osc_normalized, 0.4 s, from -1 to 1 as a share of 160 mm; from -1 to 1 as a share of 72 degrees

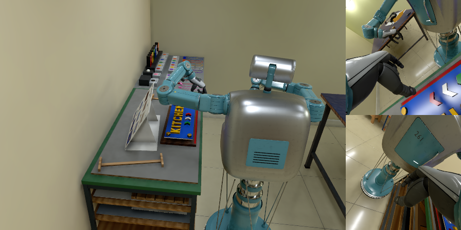R 384 -20 946, 0 0 -100, -98 21 0, 21, tips 15 21 124, 15 72 125, 6 43 74. L 430 335 1025, 0 0 -100, 0 100 0, 47, tips 15 -4 124, 15 -89 125, 6 -43 74. Base. Camera -1188 340 1820, 86 9 -50, 11 -99 2

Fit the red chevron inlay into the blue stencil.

done
